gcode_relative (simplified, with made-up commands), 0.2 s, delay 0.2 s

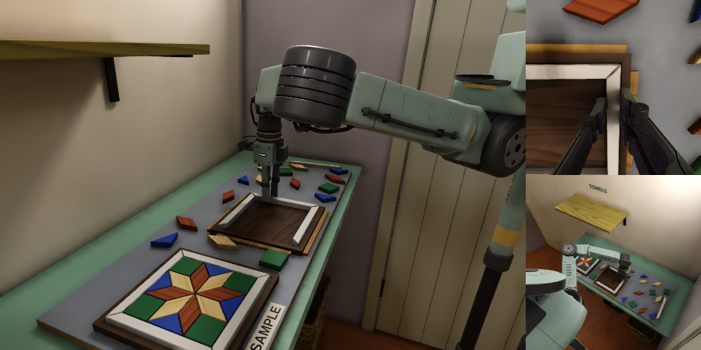R 661 -67 799, 0 0 -100, 0 -100 0, 16. Base. Camera 371 670 1164, 36 -86 -37, -92 -39 2

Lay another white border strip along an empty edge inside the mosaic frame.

G91 G1 X0.0 Y0.0 Z0.0 A0.0 B0.0 C0.0 S30.8
